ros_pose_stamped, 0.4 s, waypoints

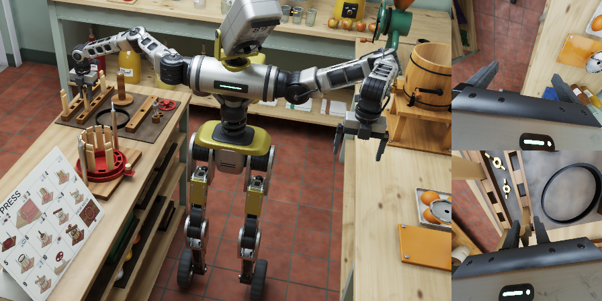R -182 -695 110, 0 -1 -100, 6 100 -1, 28. L 366 424 427, 0 0 -100, 0 100 0, 110. Base. Camera 1578 244 1273, -79 -13 -60, -20 98 5
right_pose: {position: {x: -0.1822, y: -0.6946, z: 0.1103}, orientation: {x: -0.031, y: -1.000, z: 0.003, w: 0.001}}
right_gripper: {position: 0.0281}
left_pose: {position: {x: 0.3664, y: 0.4236, z: 0.4266}, orientation: {x: 0.000, y: -1.000, z: 0.000, w: 0.000}}
left_gripper: {position: 0.1100}
base: {forward: 0.0000, left: 0.0000, turn_left: 0.000}

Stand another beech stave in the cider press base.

right_pose: {position: {x: -0.1823, y: -0.6946, z: 0.1106}, orientation: {x: -0.032, y: -0.999, z: -0.003, w: 0.003}}
right_gripper: {position: 0.0029}
base: {forward: 0.0004, left: 0.0000, turn_left: 0.000}
